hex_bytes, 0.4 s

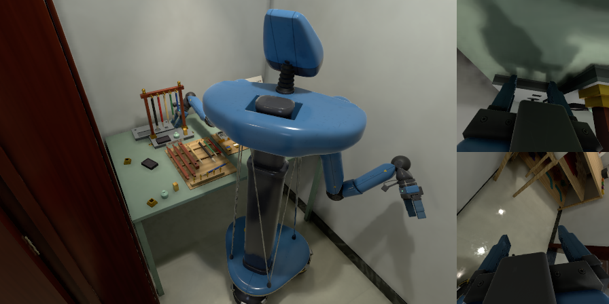R 794 933 760, 17 64 -75, -27 -70 -66, 94. L -390 1028 1659, -55 78 -29, 46 0 -89, 60. Base. Camera 1851, -1 61 79, 100 1 0

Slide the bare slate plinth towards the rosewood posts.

8008008008008008000006DD7F58F88096577F85C9800800800
